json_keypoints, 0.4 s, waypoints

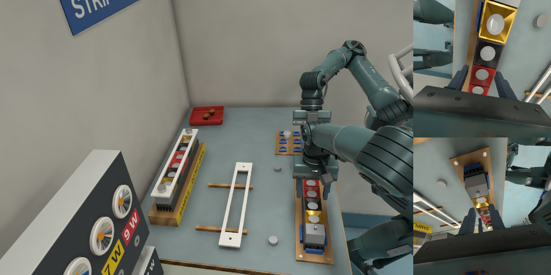R 307 -157 113, 4 50 -87, -100 8 0, 30. L 317 -4 67, 0 0 -100, 100 -7 0, 60. Base. Camera 440 645 715, 19 -81 -56, -98 -15 -12
{"right": {"points": [302.2, -216.3, 217.5, 331.7, -158.9, 113.3, 281.5, -154.9, 113.4]}, "left": {"points": [316.9, -3.3, 187.3, 357.1, -6.5, 67.4, 277.6, -0.8, 67.1]}, "base": [0.0, 0.0, 0.000]}

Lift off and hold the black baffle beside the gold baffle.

{"right": {"points": [302.3, -216.1, 213.7, 331.8, -158.7, 109.5, 281.5, -154.7, 109.7]}, "left": {"points": [313.0, -61.9, 186.3, 353.1, -65.3, 66.4, 273.6, -59.4, 66.2]}, "base": [0.0, -0.2, 0.000]}
